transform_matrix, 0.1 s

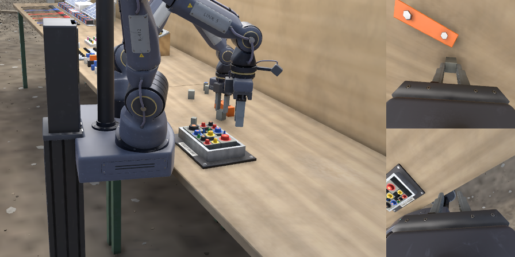R 290 -322 1083, 0 0 -100, -30 -95 0, 33. L 465 299 897, 0 0 -100, 54 -84 0, 28. Base. Camera -195 -1515 1534, 27 90 -35, 96 -27 5
right matrix: 0.954 -0.299 0.001 0.290 -0.299 -0.954 0.001 -0.322 0.001 -0.001 -1.000 1.083; gripper: 0.033
left matrix: 0.843 0.537 -0.002 0.465 0.537 -0.843 0.003 0.299 0.000 -0.004 -1.000 0.897; gripper: 0.028
base: 0.000 0.000 0.000

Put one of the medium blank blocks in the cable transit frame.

right matrix: 0.954 -0.299 0.002 0.290 -0.299 -0.954 0.001 -0.322 0.001 -0.002 -1.000 1.083
left matrix: 0.846 0.534 0.003 0.464 0.534 -0.846 0.002 0.298 0.004 0.000 -1.000 0.918; gripper: 0.018
